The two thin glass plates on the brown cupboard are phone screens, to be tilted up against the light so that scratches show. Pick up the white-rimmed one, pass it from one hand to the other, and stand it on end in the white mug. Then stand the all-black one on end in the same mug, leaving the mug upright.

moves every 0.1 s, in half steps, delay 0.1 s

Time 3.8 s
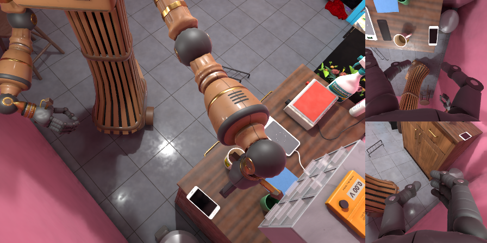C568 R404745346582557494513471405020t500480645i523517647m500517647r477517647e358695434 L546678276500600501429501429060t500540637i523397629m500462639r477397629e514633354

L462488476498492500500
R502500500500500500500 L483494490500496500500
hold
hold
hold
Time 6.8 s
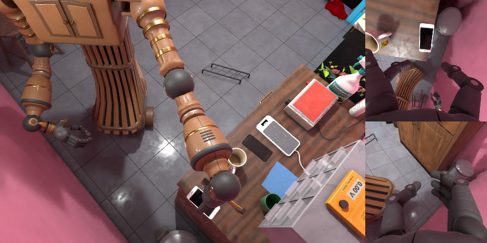C568 R405791346583555492509473404021t500480645i523518647m500518647r477518647e359738433 L537721270501600501434501425060t500540637i523397629m500462639r477397629e508672350

R500538500e500540500 L500538500e500540500
R500538500e500540500 L500538500e500540500
R500540500e500540500 L500540500e500540500
R500538500e500540500 L500538500e500540500
R500540500e500540500 L500540502e500542500
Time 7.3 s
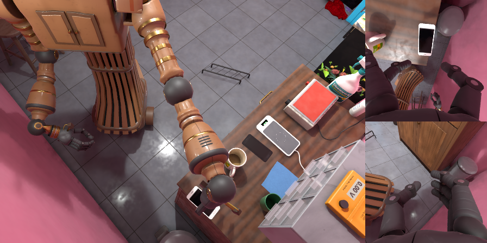C568 R405802346583555492509473404021t500480645i523518647m500518647r477518647e359749433 L537732270501600501434501425060t500540637i523397629m500462639r477397629e508683350

R500542502e500540500 L500540502e500542500
R500538502e500540502 L500538500e500540500
R500540500e500540500 L500540500e500540500
R500540500e500540500 L500540500e500540500
R500538500e500540500 L500538500e500540500
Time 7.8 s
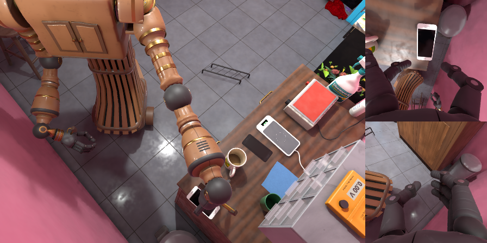C568 R405813346583555492509473404021t500480645i523518647m500518647r477518647e359760433 L537743270501600501434501425060t500540637i523397629m500462639r477397629e508694350

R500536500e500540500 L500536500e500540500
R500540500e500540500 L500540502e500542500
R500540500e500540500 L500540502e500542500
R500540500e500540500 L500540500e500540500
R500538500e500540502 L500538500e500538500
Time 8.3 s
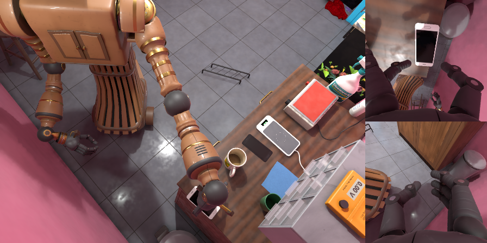C568 R405824346583555492509472404021t500480645i523518647m500518647r477518647e359771433 L537754270501600501434501425060t500540637i523397629m500462639r477397629e508706350

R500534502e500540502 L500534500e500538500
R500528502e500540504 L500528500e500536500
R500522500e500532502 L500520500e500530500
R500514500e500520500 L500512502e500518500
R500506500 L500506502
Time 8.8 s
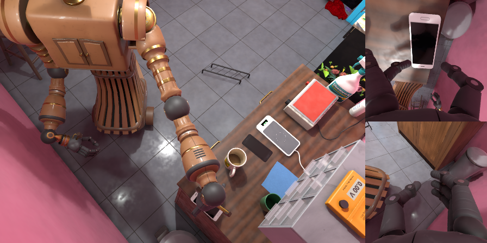C568 R405832346583555492509473404021t500480645i523518647m500518647r477518647e359782434 L537762270501600500434501425060t500540637i523397629m500462639r477397629e508715350

hold
hold
hold
L508504497496500498500
L521506492493498493500
L537510487489498487500
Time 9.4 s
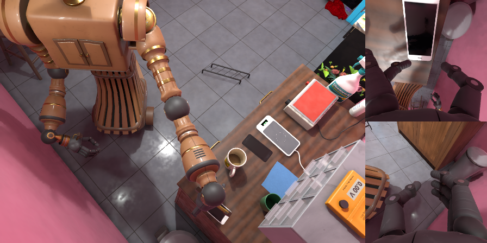C568 R405833346583555492509473404021t500480645i523518647m500518647r477518647e359782434 L537762270501600500434501425060t500540637i523397629m500462639r477397629e509717350

L546514484486498483500
L540514486487498485500
L527508491491500489500
L513504495
hold
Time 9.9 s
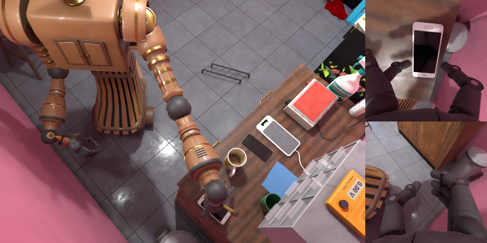C568 R405833346583555492509472404021t500480645i523518647m500518647r477518647e359782434 L548766266513599490435501424060t500540637i523397629m500462639r477397629e510720352

hold
hold
L500508500
L500516500
L502522498
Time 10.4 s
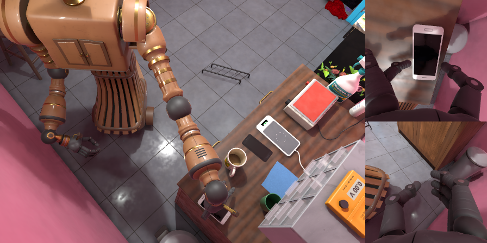C568 R405833346583555492509472404021t500480645i523518647m500518647r477518647e359782434 L548767266514598489435501424060t500540637i523397629m500462639r477397629e510720352

L502524498
L500520500
L500516500
L500510500
L500512502t500501501
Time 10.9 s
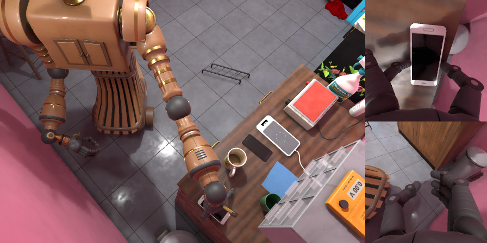C568 R405832346583555492509472404021t500480645i523518647m500518647r477518647e359782434 L548771265514598489435500424060t500539637i523397629m500462639r477397629e510720352

hold
hold
Lt500499499m500504495
Lt500497498m500502500
Lt500496499i500502502m500505499r500502502
Lt500496499i500505504m500504500r500505504
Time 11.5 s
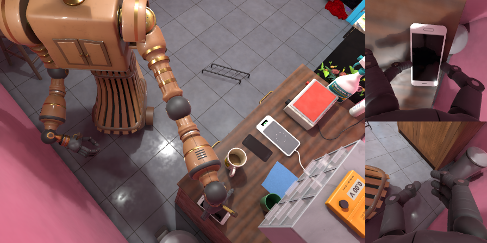C568 R405833346583555492509472404021t500480645i523518647m500518647r477518647e359782434 L548772265513598488435500424057t500539635i523397629m500464637r477397629e510721352

Li500506505r500506505
Li500505504r500505504
Lt500498500i500506504r500506504
Li500505504m500503499r500505504
Lt500498499i500505504r500505504
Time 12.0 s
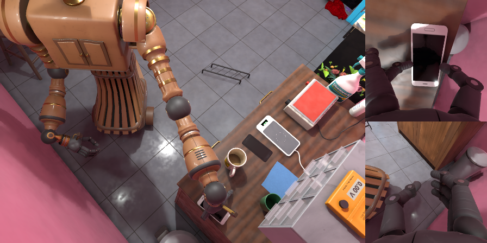C568 R405833346583555492509472404021t500480645i523518647m500518647r477518647e359782434 L548772265514598489435500424054t500537634i523406636m500466637r477405636e510721352

L498506504502500502500i500505503r500505503
L493506509504500504500t500497499i500501501r500502501
L486504517507500509500
L480502524511500513500i500501500r500504503
L477502528513500513500i500498498m500504499r500505503
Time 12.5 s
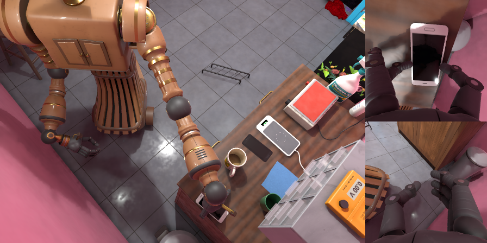C568 R405833346583555492509472404021t500480645i523518647m500518647r477518647e359782434 L546772268510599493435501424054t500537634i523408638m500465636r477407637e510721352

L477500528513500513500
L484500521509500511500i500502501r500502501
L491498513505500507500
L495494508
L498490502
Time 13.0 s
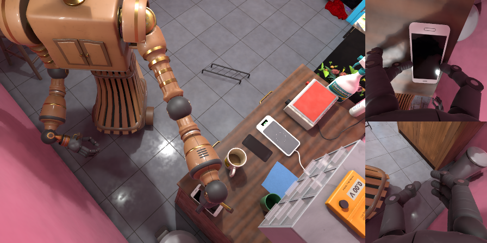C568 R405833346583555492509472404021t500480645i523518647m500518647r477518647e359782434 L542772273501600501435501424054t500537634i523411639m500465636r477411639e511722353

L500484500
L500478500
L500468502
L500462502
L500468500
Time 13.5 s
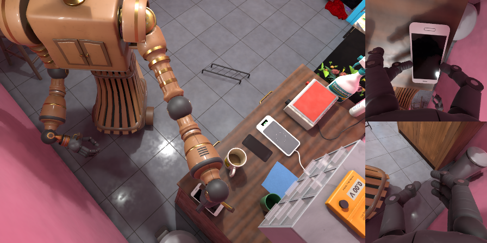C568 R405833346583555492509472404021t500480645i523518647m500518647r477518647e359782434 L541766273501600501435501424054t500537634i523412640m500465636r477411639e511721353

L500478500
L500488500
hold
hold
hold
R500494500 L500494500
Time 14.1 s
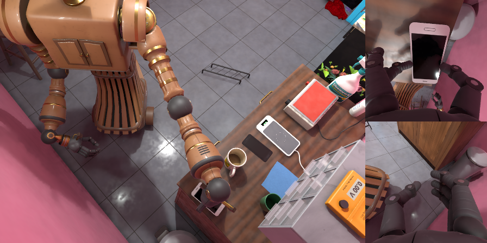C568 R405833346583555492509472404021t500480645i523518647m500518647r477518647e359782434 L541762273501600501435501424054t500537634i523412640m500465636r477411639e511719352

R500486500e500488500 L500486500e500486500
R500478502e500476500 L500478502e500476500
R500470502e500468500 L500470502e500468500
R500464500e500464500 L500462502e500462500
R500454500e500460500 L500452500e500456500
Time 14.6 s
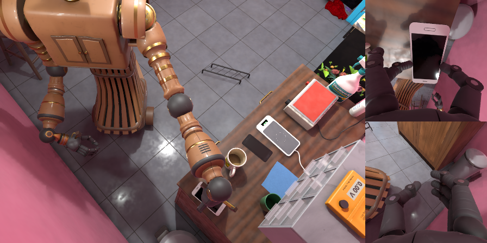C568 R405828346583555492509472404021t500480645i523518647m500518647r477518647e359778434 L541758273501600501435501424054t500537634i523412640m500465636r477411639e511715352

R500448500e500458502 L500446500e502454498
R500450502e500458502 L500450500e502456500
R500456500e500458500 L500456500e500458500
R500458500e500458500 L500456500e500458500
R500456500e500458500 L500456500e500458500
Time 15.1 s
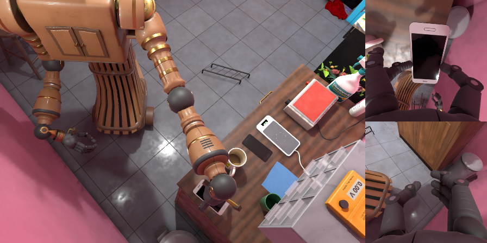C568 R405814346583555492509472404021t500480645i523518647m500518647r477518647e359767434 L541744273501600501435501424054t500537634i523412640m500465636r477411639e512703352

R500460500e500458500 L500458502e500458500
R500460500e500458500 L500458502e500458500
R500456500e500458500 L500456500e500458500
R500458502e500458500 L500458500e500458500
R500458502e500458500 L500458500e500458500
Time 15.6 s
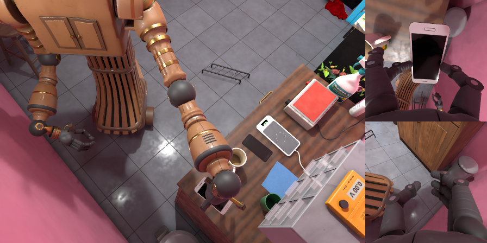C568 R405802346583555492509472404021t500480645i523518647m500518647r477518647e359755434 L541732273501600501435501424054t500537634i523412640m500465636r477411639e512691352

R500456500e500458500 L500456500e500458500
R500458500e500460500 L500458500e500458500
R500462500e500460500 L500460502e500460500
R500460500e500460500 L500458502e500460500
R500456500e500460500 L500456500e500458500
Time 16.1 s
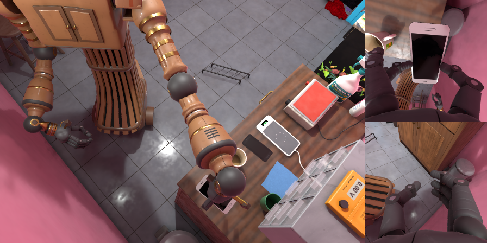C568 R405791346583555492509472404021t500480645i523518647m500518647r477518647e359744434 L541721273501600501435501424054t500537634i523412640m500465636r477411639e512680352

R500460500e500460500 L500460500e500460500
R500462502e500460500 L500462502e500460500
R500458500e500458500 L500458502e500460500
R500456500e500458500 L500454500e500456500
R500458500e500458500 L500456500e500458500
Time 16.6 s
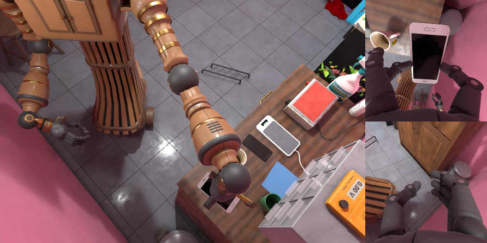C568 R405780346583555492509472404021t500480645i523518647m500518647r477518647e359733434 L542709273501600501435501424054t500537634i523412640m500465636r477411639e512669352

R500458502e500460500 L500458500e500458500
R500460502e500460500 L500460502e500460500
R500460500e500460500 L500460502e500460500
R500464500e498460498 L500464500e500462500
R500470500e498460498 L500470500e500464502
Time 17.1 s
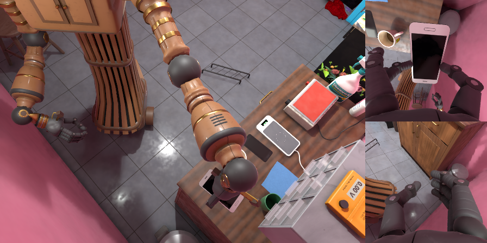C568 R405769346583555492509472404021t500480645i523518647m500518647r477518647e359721434 L542698273501600501435501424054t500537634i523412640m500465636r477411639e512657352

R500480500e498470498 L498480500e500474502
R500490500e498486500 L498490502
hold
hold
hold
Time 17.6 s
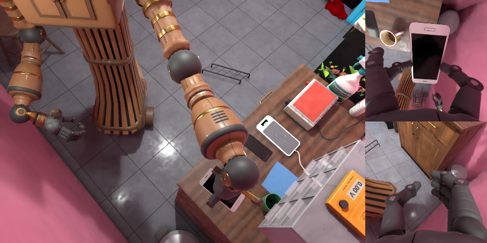C568 R405766346583555492509472404021t500480645i523518647m500518647r477518647e359715434 L541695273501600501435501424054t500537634i523412640m500465636r477411639e511652352

hold
R498496496502504496500 L495508493496502502500
R499496488505510492500 L485524485492506501500
R498496478507516489500 L470546473488512499500
R497496472510522483500 L459562462482518498500
R497494466512526479500 L452574459478520498500
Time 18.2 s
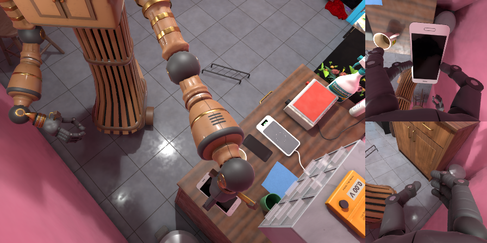C568 R405765343585551488501476403021t500480645i523518647m500518647r477518647e357715433 L538701270501600495431497427054t500537634i523412640m500465636r477411639e510655353

R497494464512528479500 L448578459476520500500
R499494464512528479500 L443578462476522500500
R499494464512528479500 L443578466474522500500
R499494464512528479500 L439578470472522499500
R499494466512528479500 L436576476472524497500
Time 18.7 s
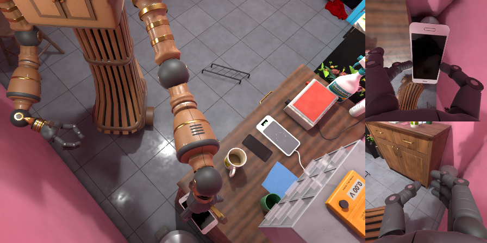C568 R404763332589536471473490404021t500480645i523518647m500518647r477518647e356715431 L524722258499597474418484445054t500537634i523412640m500465636r477411639e503669357

R499492464512528479500 L431574481472524497500
R499494464512528479500 L429572485472524499500
R501494464512528479500 L425570491472524499500
R501494466512528479500 L424566499472524499500
R499492466512526481500 L423562507472526499500
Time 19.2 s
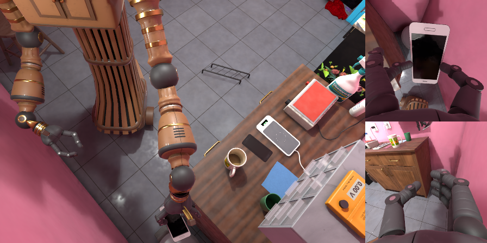C568 R404762322585523452449509414021t500480645i523518647m500518647r477518647e357715429 L505742253492587452408475470054t500537634i523412640m500465636r477411639e496684365

R499494468512524483500 L423558511472526499500
R500494476507520487500 L422554519472524499500
R501496486505512490500 L419552525474524500500
R501498494502506496500 L419546532474524500500
L420542537472524499500
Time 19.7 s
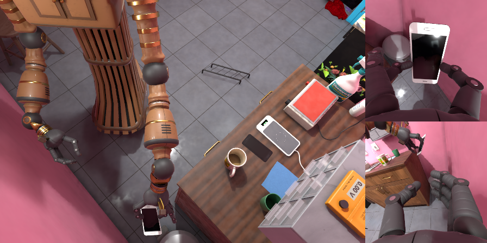C568 R404760314577517438436524427021t500480645i523518647m500518647r477518647e360715428 L483758256479573435404472499054t500537634i523412640m500465636r477411639e488697377

L419540545472524499500
R500500502 L419534549472524499500
L421528553474524500500
L424524555476522500500
L428522559476522500500
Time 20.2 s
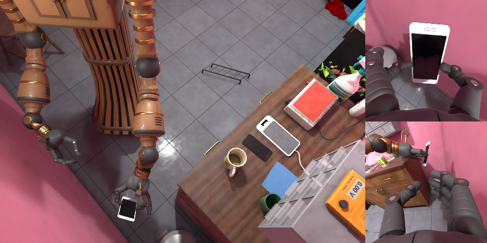C568 R404760314576517438435525428021t500480645i523518647m500518647r477518647e361715428 L460768267464556425407477527054t500537634i523412640m500465636r477411639e480707392

L430518562476522500500
L431514566476522500500
L431510570478522500500
L433508572478522498500
L433508576476522498500
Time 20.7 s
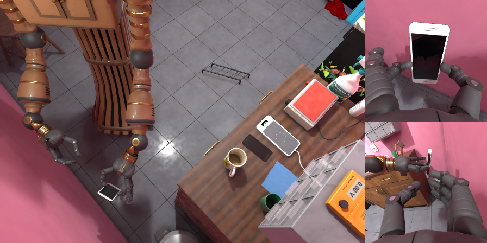C568 R404760314576517438435525428021t500480645i523518647m500518647r477518647e361715428 L441772284450540423414486549054t500537634i523412640m500465636r477411639e473712406

L435506576476520500500
L441502571480518500500
L457500554484514500500
L473500536490510501500
L488500517496506500500
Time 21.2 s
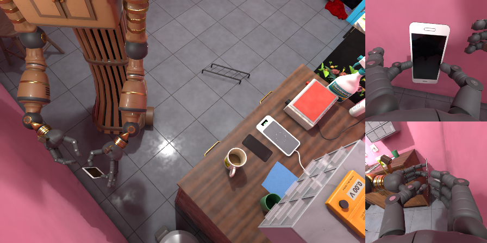C568 R404760314576517438435525428021t500480645i523518647m500518647r477518647e361715428 L424773303437526426424499564054t500537634i523412640m500465636r477411639e467714419

hold
L500500500
hold
R500498500
R505500494502500498500
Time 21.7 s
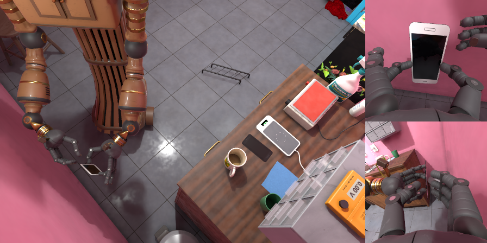C568 R404760314576517438435525428021t500480645i523518647m500518647r477518647e361715428 L422774305436525428425500566054t500537634i523412640m500465636r477411639e466714420

R511502489
R520502482502502498500
R526504476504502498500
R531504475
R528506477
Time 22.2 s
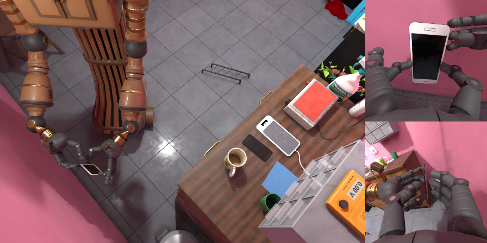C568 R409761309576517437435528429021t500480645i523518647m500518647r477518647e363714424 L422774305436525428425500566054t500537634i523412640m500465636r477411639e466714420

R526506478
R522506482
R517502486
R511500491
R504500496
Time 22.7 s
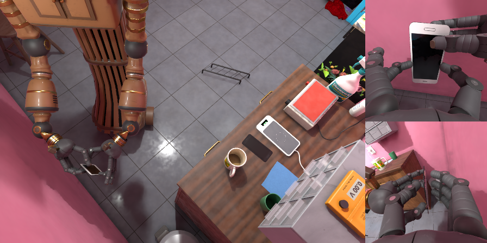C568 R415762304576517437435528429021t500480645i523518647m500518647r477518647e367713417 L422774305436525428425500566054t500537634i523412640m500465636r477411639e466714420

hold
hold
Rt500505500i500496500m500496500r500496500
Ri500495500m500495500r500495500
Rt500505500i500495500m500495500r500495500
Rt500505500i500495500m500495500r500495500
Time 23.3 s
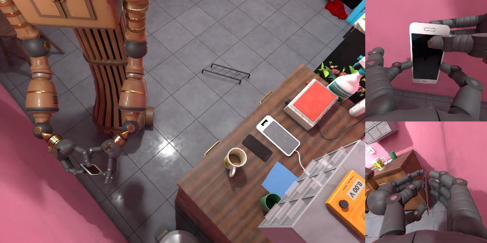C568 R416763304576517437435528429014t500483645i523515647m500515647r477515647e367713417 L422774305436525428425500566054t500537634i523412640m500465636r477411639e466714420

Rt500505500i500495500m500495500r500495500
Rt500505500i500495500m500495500r500495500
Rt500505500i500495500m500495500r500495500
Rt500505500i500495500m500495500r500495500
Rt500505500i500495500m500495500r500495500
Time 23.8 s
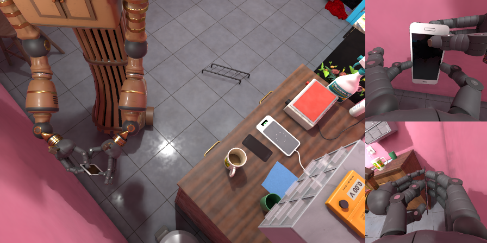C568 R415763304576517437435528429001t500489645i523508647m500508647r477508647e367713417 L422774305436525428425500566054t500537634i523412640m500465636r477411639e466714420

Rt500504498i500499499m500498499r500499499
Rt500507496i500498498m500497498r500497498
Rt500510494i500497497m500496497r500496497
Rt500509495i500496498
Rt500510496i500495498m500494498r500495498
Rt500509496
Rm500494498
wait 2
Lt500499501m500502500
Lt500507507i500504502m500495505r500504502
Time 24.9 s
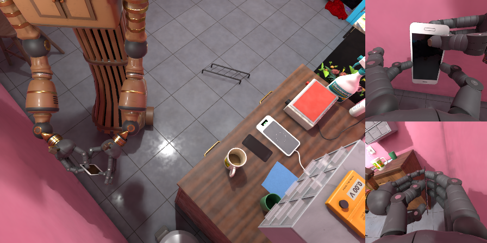C568 R416763304576517437435528429000t500491645i523507646m500507647r477507646e367713417 L422774305436525428425500566054t500537634i523412640m500465636r477411639e466714420

Lt500523512i500509505m500477512r500509505
Lt500533510i500513506m500464510r500513506
Lt500530505i500511505m500468504r500511505
Lr500507503
Lm500494499
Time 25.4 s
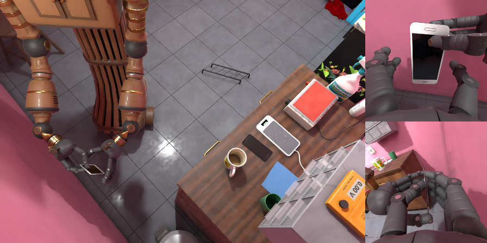C568 R415763304576517437435527429000t500491645i523506646m500507647r477507647e367713417 L422774305436525428425500566116t500566646i523423645m500433647r477423645e466714420

Lt500503500m500498500
Lt500502499
L508496505t500492499i500509500m500509500r500509500
L521494512t500489499i500513500m500512500r500513500
L542486518502504502500t500489500i500512500m500511500r500512500
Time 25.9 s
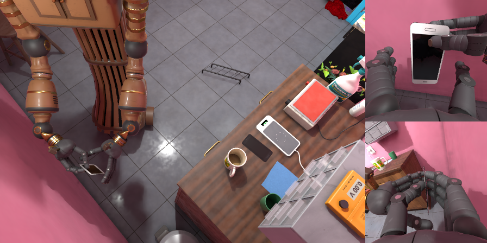C568 R415763304576517437435528429000t500491645i523506646m500507647r477507647e367713417 L423773305436525428425500566126t500573645i523428647m500428647r477428647e467714421

L570476521506508505500t500492500i500505500r500505500
L591468515510512505500t500494500i500505500m500504500r500505500
L600464505513516507500m500504500
L602458500517518508500t500500501
L602454500519516508500t500502499m500502500
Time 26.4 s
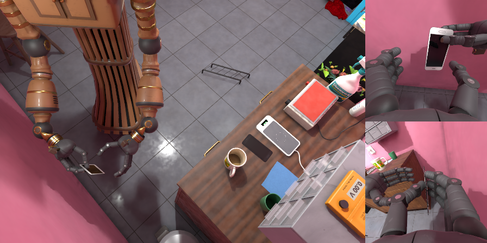C568 R416763304576517437435527429000t500491645i523506646m500507647r477507647e367713417 L442767309429527435431492572101t500560646i523441647m500441647r477441647e483715425

Ri500497499m500494497r500494498 L600448501517514510500t500498500i500503500m500502500r500503500
L596444505515510513500t500487501i500508501m500507501r500508501
L594444503507506515500t500498500i500501500m500501500r500502500
L595444499497500514500t500501499i500498500r500498500
L597446493489494509500
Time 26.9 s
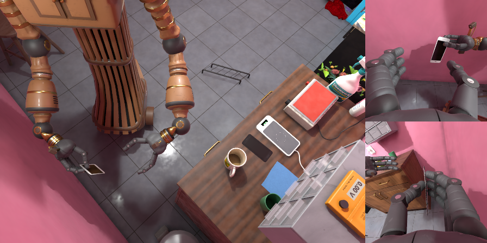C568 R416763304576517437435528429000t500491645i523507646m500507646r477506647e367713417 L469753311419528448442475577091t500554646i523447647m500446647r477447647e508708422

L597452491486492503500
L599454493484494495500
L599454495485496491500
L599452497487498487500
L599448497492498483500
